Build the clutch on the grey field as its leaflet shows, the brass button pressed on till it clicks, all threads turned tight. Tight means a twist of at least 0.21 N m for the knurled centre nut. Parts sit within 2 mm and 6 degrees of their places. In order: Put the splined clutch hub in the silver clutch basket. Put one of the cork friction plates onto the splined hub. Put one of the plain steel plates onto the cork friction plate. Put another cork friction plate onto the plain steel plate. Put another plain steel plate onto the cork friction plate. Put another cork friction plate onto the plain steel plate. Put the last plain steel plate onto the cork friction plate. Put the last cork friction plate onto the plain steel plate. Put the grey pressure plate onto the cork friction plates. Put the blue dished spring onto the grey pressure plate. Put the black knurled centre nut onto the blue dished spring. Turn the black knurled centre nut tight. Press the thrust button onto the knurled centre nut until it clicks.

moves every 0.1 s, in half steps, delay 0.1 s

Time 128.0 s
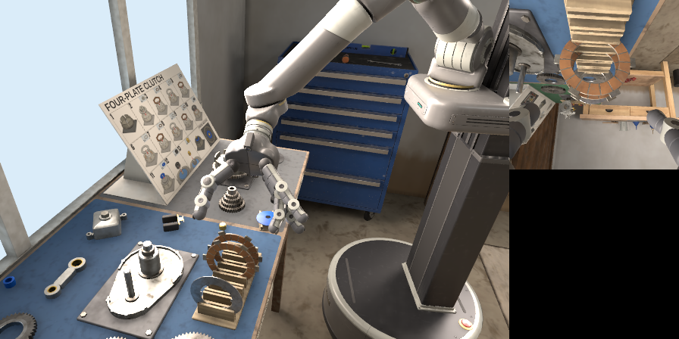C530 R497607385482557420597499477127t500424676i530619662m500574678r470624658e582501451

R496556494500500502500
R497566492
R498560494
R500550498
R500540498
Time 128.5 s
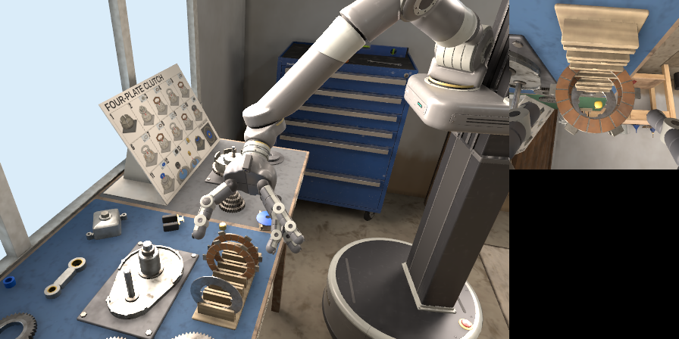C530 R497622384482557420597500478127t500424676i530619662m500574678r470624658e577512448

R500524500
R500510500
R500504500
hold
hold
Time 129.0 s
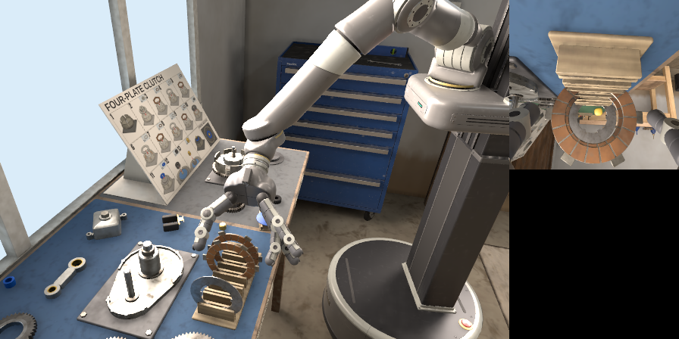C530 R496627383481557420597500477127t500424676i530619662m500574678r470624658e576515448

hold
Rt500504499m500496500r500501499
Rt500512499m500488500
Rm500488500
Rt500509500m500495500
Rt500495500
Rt500498501i500504497m500492501r500499500
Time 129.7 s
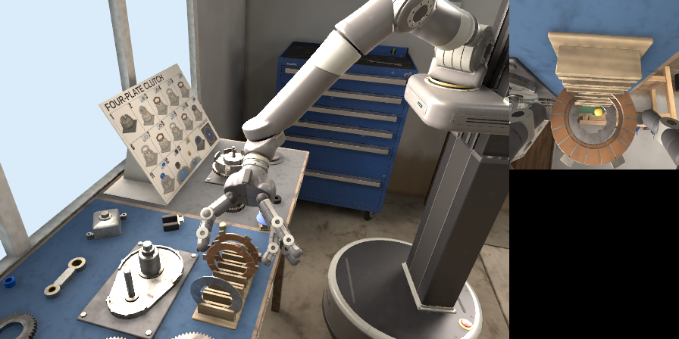C530 R496627383481557420597500477112t500432675i530619662m500567678r470623658e576515448

Rt500502501i500499501m500487501r500495504
Ri500495504r500492507
Rt500509501i500491507m500488500r500493506
Rt500510501i500492506r500494504
Ri500494504r500495504
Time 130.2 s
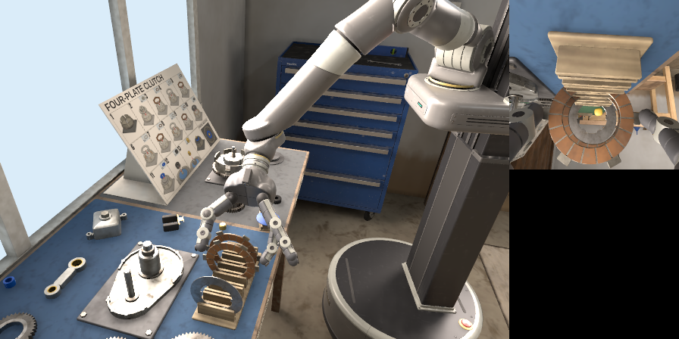C530 R496627383481557420597500477111t500429676i530614666m500563678r470613667e576515448

Ri500495503r500497502
Rt500508501i500495503
R502496502i500494504
R500476502502498500500t500509501i500494504r500499501
R500452504504496502500
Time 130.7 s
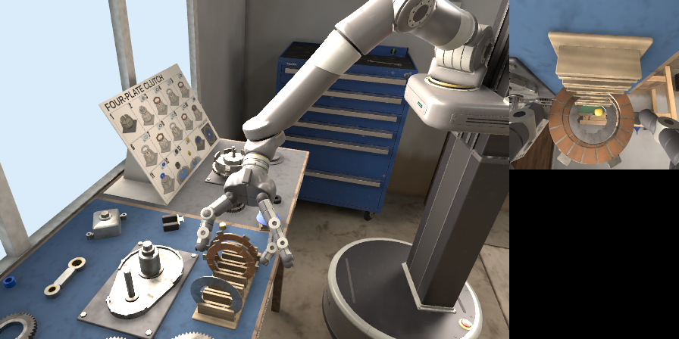C530 R497626384482557420597500477110t500429676i530606672m500563678r470608670e577513448

R499444510508492507500i500499500
R499450518513488509500t500508501r500500499
R496462524519484511500
R496470530523480514500i500497501
R497474540525478516500i500495502e523482488
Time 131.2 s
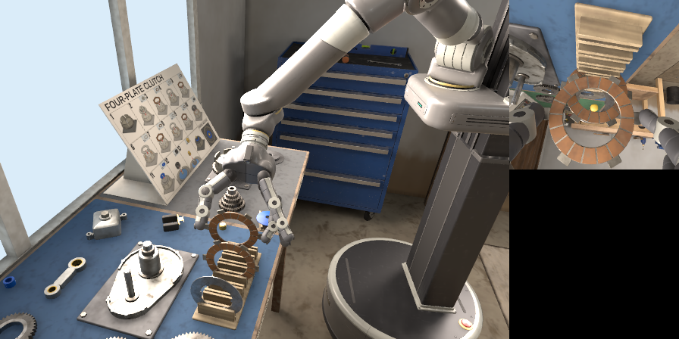C530 R496614388485566426599510489110t500430676i530603673m500563678r470603673e582504448

R497476548527480516500
R496480552527480516500i500495502
R496480556525478514500
R494482562525480514500
R496484566527480516500
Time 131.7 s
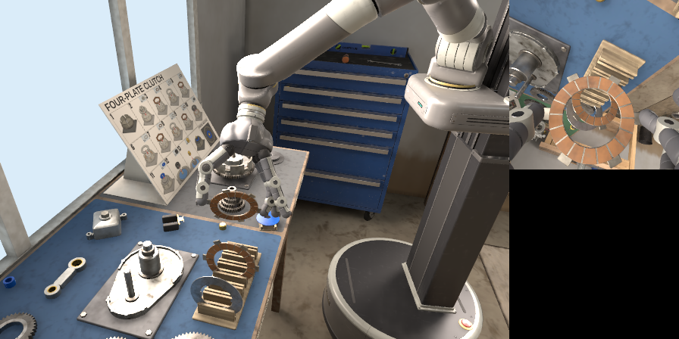C530 R495608403487580441596525513110t500430676i530596675m500563678r470602674e588499446

R497486568527478516500
R495486572525480516500
R495490576525480516500
R497492576525480514500e517498489
R497494574527480514500
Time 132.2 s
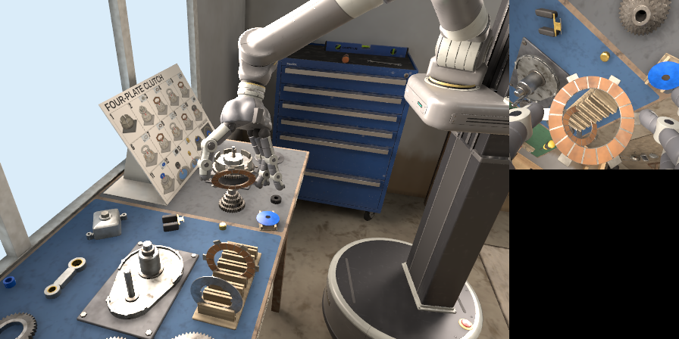C530 R494605423484590459586533539110t500430676i530596676m500563678r470602674e592496445

R495496576527478516500
R495498578525478516500
R495500578525480516500
R497502574527480516500
R497502572527480516500
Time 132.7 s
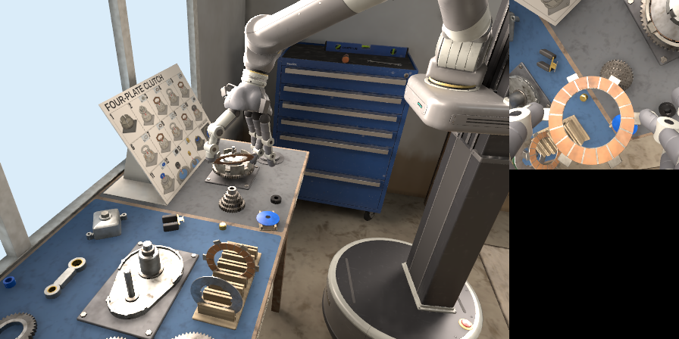C530 R492604445477595478571532563110t500430676i530596676m500563678r470602674e596495442

R497506572527480516500
R497508570527480516500e516514477
R498510566525482516500e514518477
R498512560525482516500
R498514558527480516500
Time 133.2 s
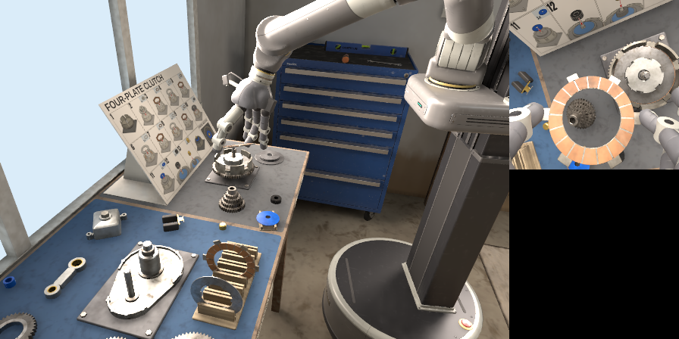C530 R491606464465594495552524582110t500430676i530596676m500563678r470602674e599499437

R498516552527480516500
R501518546525480516500
R501520540525480516500
R500526532523482516500
R500532524521484513500
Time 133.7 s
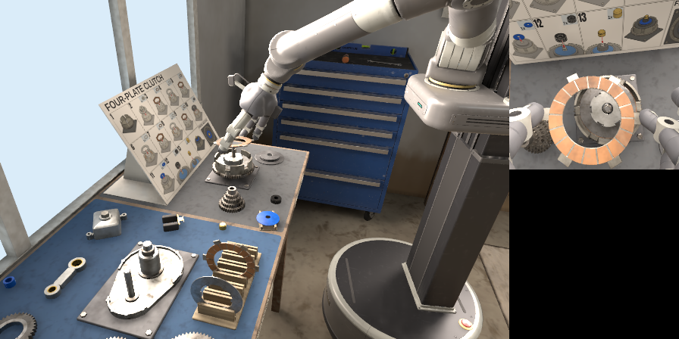C530 R490611478451587509532508595110t500430676i530596676m500563678r470602674e602504433

R501538516515488509500
R501538510510494505500
R500530504506498502500
R500522500502498502500
R500512498
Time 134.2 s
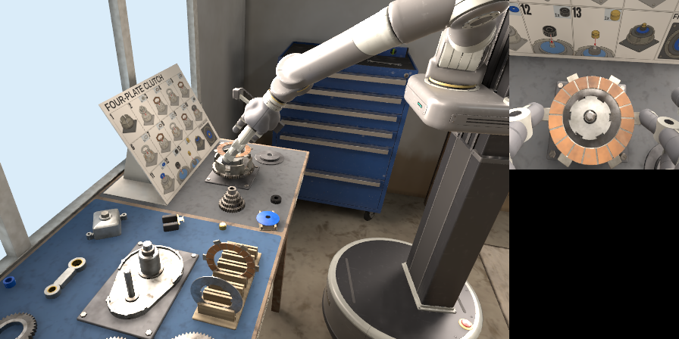C530 R490619481445582514524499597110t500430676i530596676m500563678r470602674e601510429

hold
hold
R500508500
R500516498500502498500
R498518498
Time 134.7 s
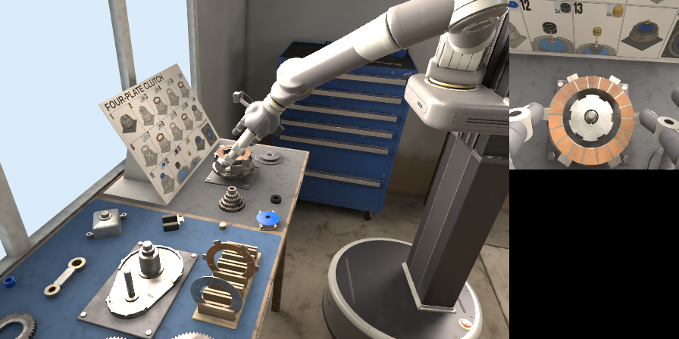C530 R490622481445582514523500597110t500430676i530596676m500563678r470602674e600512429

R498516500
R502518502
R502516500
R500512500
R500506500t500506500m500491500r500505497
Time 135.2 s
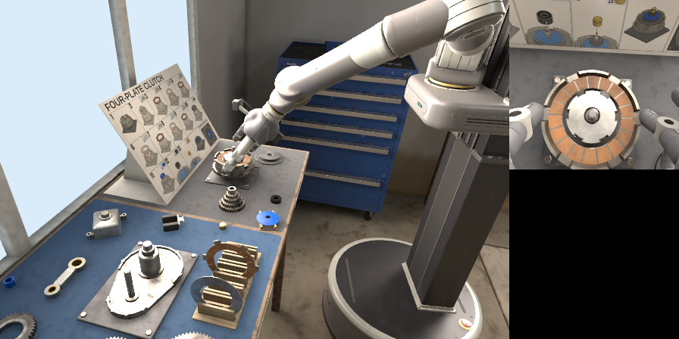C530 R490627481445583514524499597110t500430676i530596676m500563678r470602674e599516428

R500502500t500502500m500497500r500502499
R500500500t500499500m500501500r500501500
Rt500498500m500502500
Rt500496501m500503500
Rt500495501m500504500r500498501
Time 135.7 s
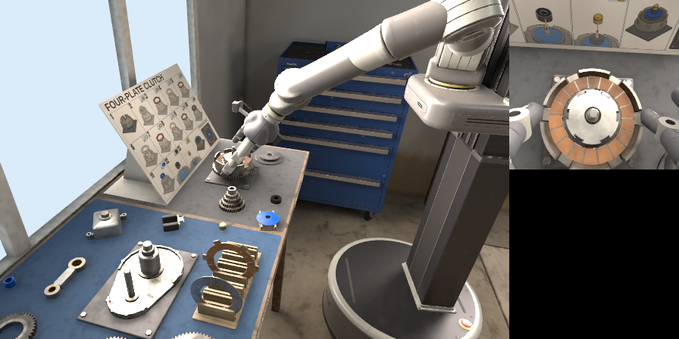C530 R490628481445583514524499597114t500428676i530596676m500565678r470602674e599516428

Rt500492500i500514493m500512500r500511493
Ri500520489m500510500r500513491
Ri500520488
Rt500500499i500515489r500509493
Ri500510491m500501500r500511491
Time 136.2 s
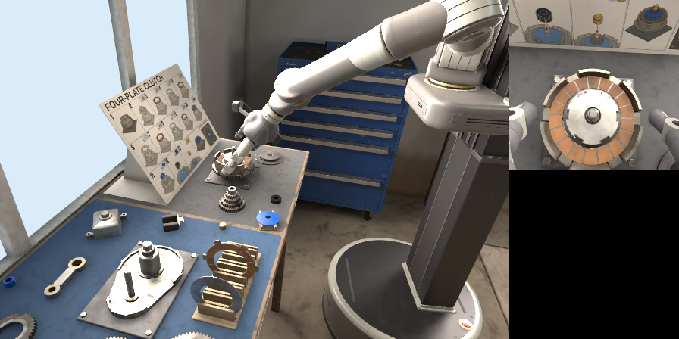C530 R490628481445583514524499597133t500420676i530615665m500576678r470614666e599516428

Rt500501500i500507494
hold
Ri500503498r500503497
hold
R500496500
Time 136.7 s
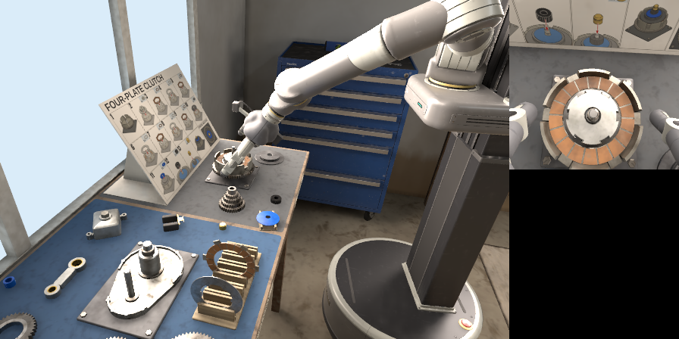C530 R490628481445583514524499597133t500421676i530625657m500577678r470624657e599516428

R500472500500502498500e506480504
R500446496498504496500t500504500m500496500e511458511
R499442488493508491500t500512500m500488500e509450517
R497450480491514487500t500503501i500499501m500496501r500499501e505462516
R496462472489520485500t500500499i500499500m500498500r500501500
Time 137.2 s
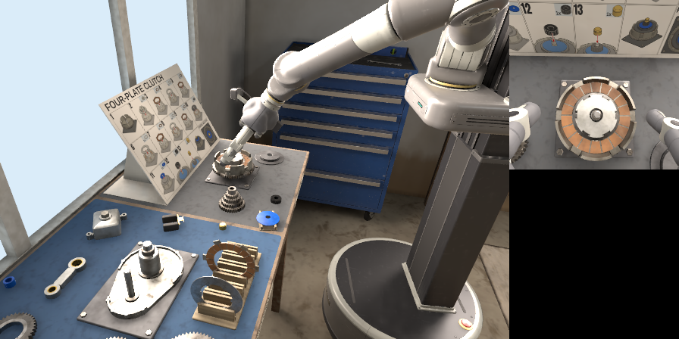C530 R490616478451586514531502595118t500428676i530625657m500569678r470624657e601507431

R499472462487522481500t500505500m500496500
R497478454485524479500t500499500m500495500r500499501
R496482448485528479500t500501500i500503497m500499500r500499501
R496484442485528481500t500503500m500498500
R499486434483528481500
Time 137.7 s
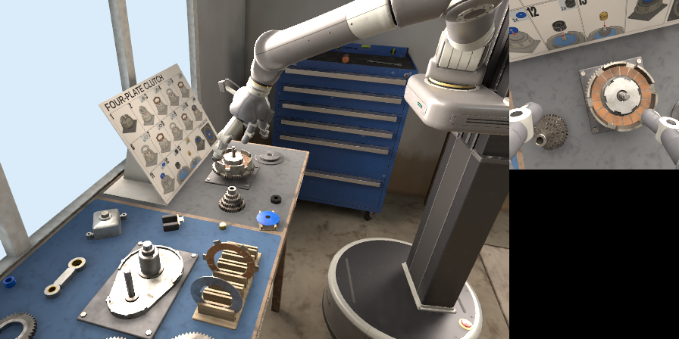C530 R490610465471595512554506584116t500428676i530619662m500567678r470624658e599507432

R499490428483528483500t500504500
R497492426483528483500t500501500m500498500
R500494418483528483500t500504500i500503498m500493500r500498502
R498494414483528485500t500499500i500505496m500499500r500500499
R498496410483528487500t500504500i500503497m500495500r500499500
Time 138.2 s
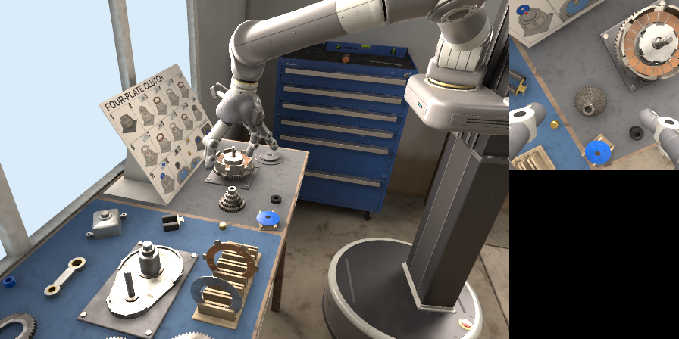C530 R490608445487599504574507567107t500432676i530621660m500562678r470624658e594508435

R498498410481530487500t500501500i500503497m500503500r500502498
R498500408481530489500r500505496
R499500404479528491500i500505496r500505496
R501500402479528491500
R501500402479530491500i500503497
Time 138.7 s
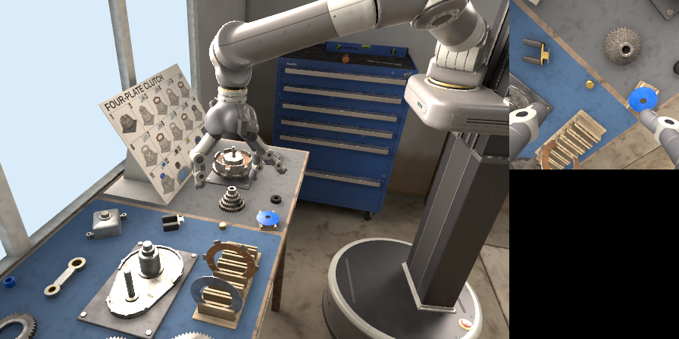C530 R490607416497599488591507540109t500433676i530624658m500564678r470624658e586513439

R499502404478530493500
R501502404476528492500
R501502404476528494500
R500502408476528494500r500502498
R502502408476528496500
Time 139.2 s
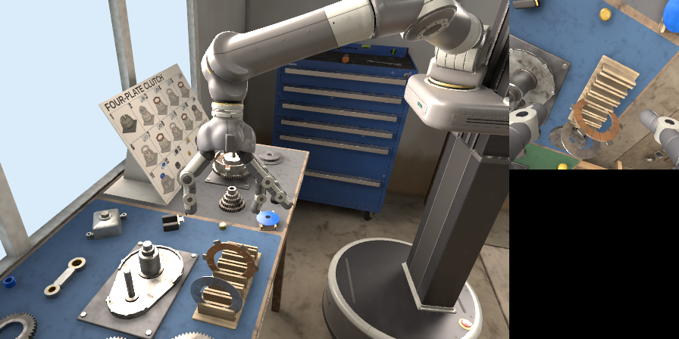C530 R490608392499596471599506514108t500433676i530625657m500565678r470623658e583517440

R500502410474528496500
R502502412474526496500
R499500420474526496500
R501498426474524498500
R500498438478522499500
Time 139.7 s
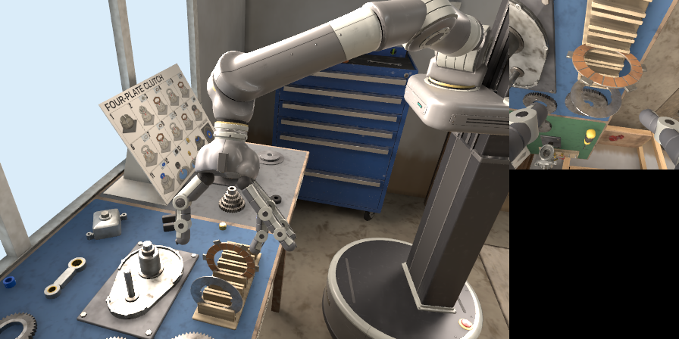C530 R490607367492587451599501487108t500433676i530625657m500565678r470623659e583522438

R501500456484516499500
R500500472488510499500
R501500488
hold
R500498500
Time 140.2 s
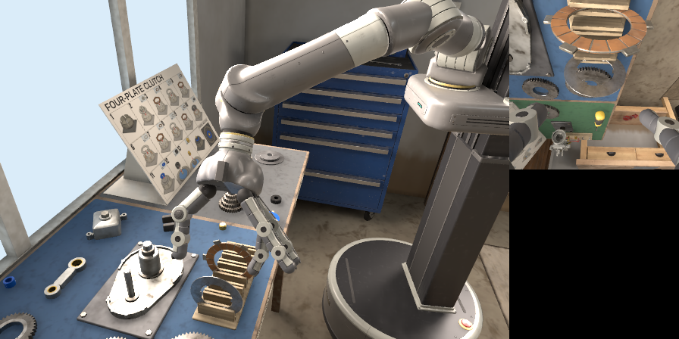C530 R490607358488581443597498477108t500433676i530625657m500565678r470623659e585522436

hold
R500504500
R500528496
R499554492
R497566492500498502500
R498562494
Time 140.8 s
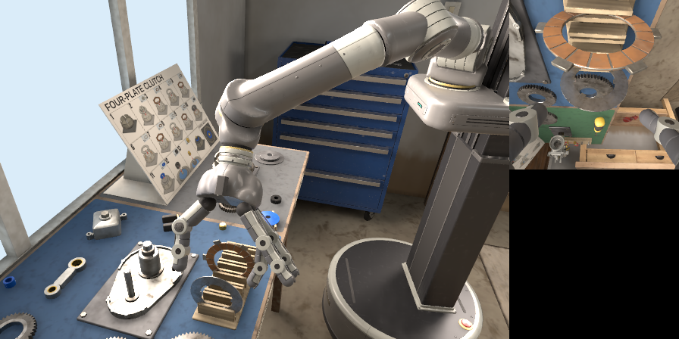C530 R490615357488581443597498477108t500433676i530625657m500565678r470623659e584527436

R500552496
R500540498
R498526502
R500514502
R500504500
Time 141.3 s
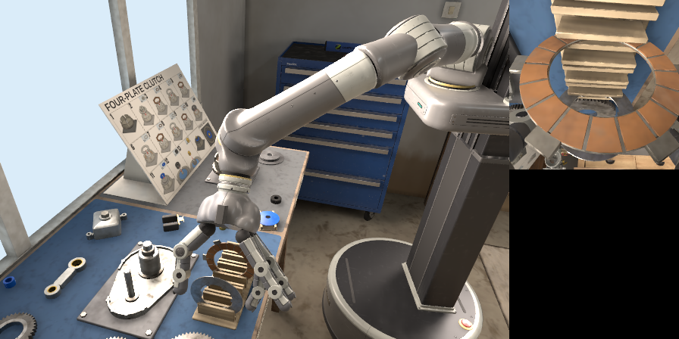C530 R490627356488581443598499478108t500433676i530625657m500565678r470623659e582536436

hold
R500500500
hold
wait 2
R502500500t500503500m500497500r500502498e502502496
Rt500512500m500489500e504504494
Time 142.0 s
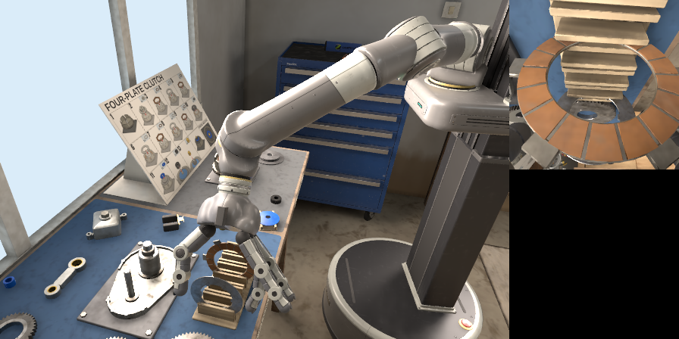C530 R490627356488581443598499478108t500433676i530625657m500564678r470623659e582536435

Rm500489500
R500500502t500499500m500499500
Rt500499500i500496504m500496500r500500499
Rt500501500i500493506m500494500r500496503
Rt500505500i500493506m500492500r500494505
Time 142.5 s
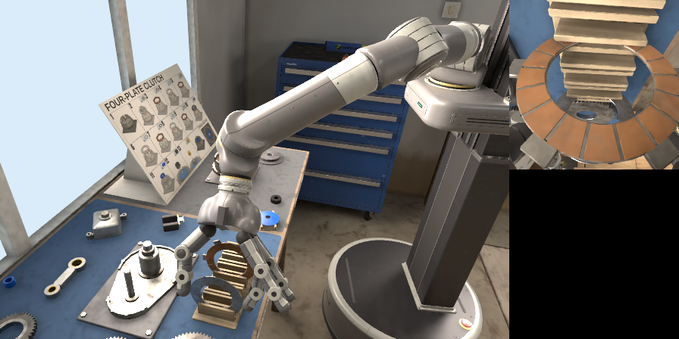C530 R490627356488581443598499478096t500438676i530622659m500557678r470618663e582537435

Rt500507500i500492506m500493500r500495504
Ri500492506m500493500r500497502
Ri500492506
Ri500492505m500492500r500499500
R500496500i500493505
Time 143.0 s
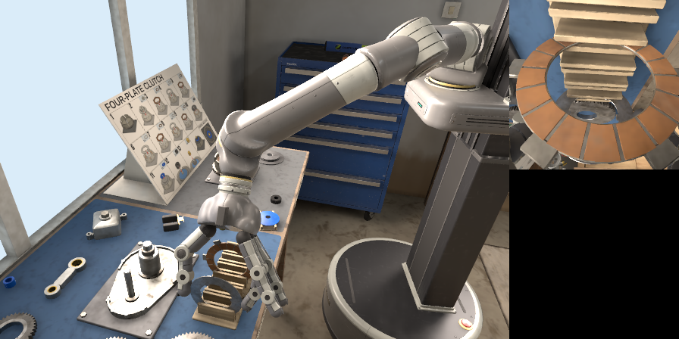C530 R490627356488581443598499478094t500439676i530610668m500556678r470608670e582537435

R500472502i500494503r500503498
R500444504502496502500i500495503
R501424512507492509500
R503420520511488513500i500496502
R502420530515484517500
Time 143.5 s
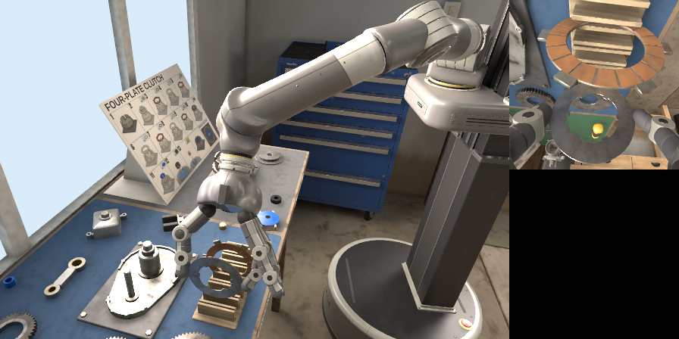C530 R490612359486583445598506483094t500439676i530603673m500556678r470609670e586526434

R501426542519480521500
R501432550521480521500
R502440558523480522500
R501450566522480524500
R501458572522480524500
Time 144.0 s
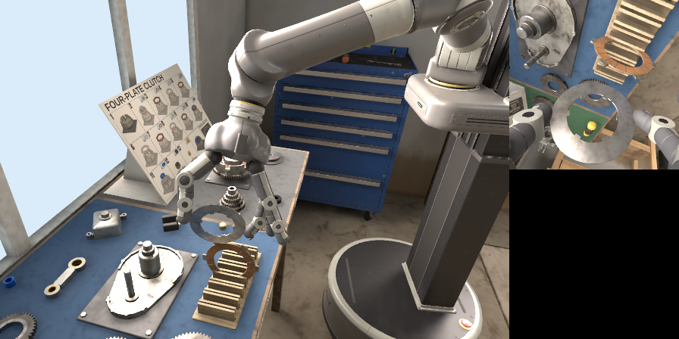C530 R490595373477588458596528505094t500439676i530601674m500556678r470609669e597510432

R501468580525482522500
R500474584525482522500
R502482590525482522500e547476489
R502488594527484522500e545482487
R501496596527484522500e541484489
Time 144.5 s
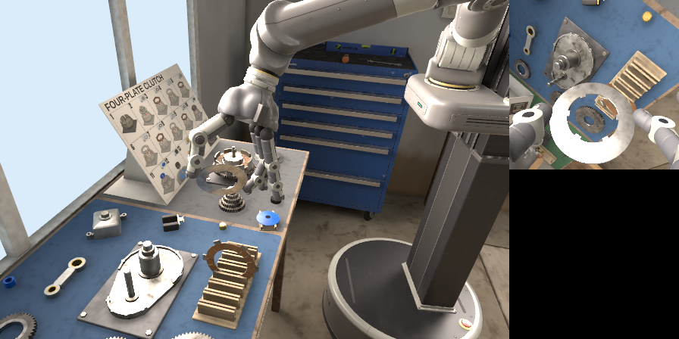C530 R490589397464589473585543530093t500439676i530601674m500556678r470609669e609500430

R501502598527484520500
R501508600529484520500
R501510602529486520500
R503516602529486518500
R503520600529486518500
